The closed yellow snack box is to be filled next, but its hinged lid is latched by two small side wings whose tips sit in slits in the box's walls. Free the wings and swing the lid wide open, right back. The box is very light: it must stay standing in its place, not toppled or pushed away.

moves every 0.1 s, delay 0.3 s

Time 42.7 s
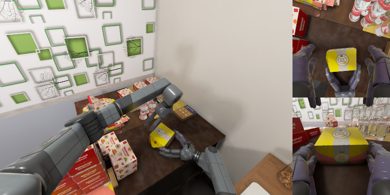C537 R537696385422514561562500578151t522413676i522588676m478588676r478412676e571639249 L516661401474594522564500577151t522587676i522412676m478413676r478588676e445593328

hold
hold
Rt500507500i500493500m500493500r500507500 L499512500
Rt500512500i500488500m500488500r500512500 L500524500
Rt500511500i500489500m500489500r500511500 L500530500
Rt500496500i500504499m500490499r500510499 L500529500
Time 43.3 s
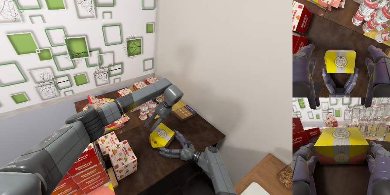C537 R537696385422514561562500578151t522413676i522587676m478587676r478413676e571639249 L516661402473594522562499579151t522588676i522412676m478413676r478588676e446592328

Rt500501502i500494502m500494502r500506502 L500528499
Rt500509503i500483504m500485504r500515504 L500525499
Rt500516503i500474504m500477505r500523505 L500519500
L500513500
hold
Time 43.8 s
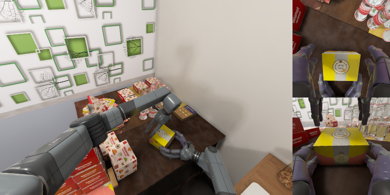C537 R537696385422514561562500578137t522421677i522578677m478576676r478423676e571639249 L516679401473594521562500579151t522587676i522412676m478413676r478588676e449597326

Rm500480503 L500502500
hold
hold
Lt500496500i500504500m500504500r500496500
Lt500488500i500512500m500512500r500488500
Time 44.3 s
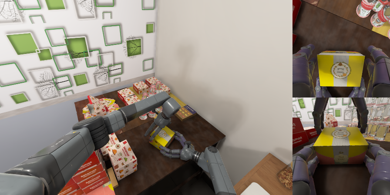C537 R537696385422514561562500578135t522422677i522577677m478575677r478424677e571639249 L516682402473594522562500579151t522587676i522412676m478413676r478588676e450598325

Li500511499m500512500r500488500
Lt500496500i500499500m500501500r500499500
Lt500502501i500501501m500504502r500496502
Lt500497502i500509503m500513504r500488504
Lt500487502i500523503m500524503r500476503
Lt500487502i500520503m500523503r500477503
Lm500523503
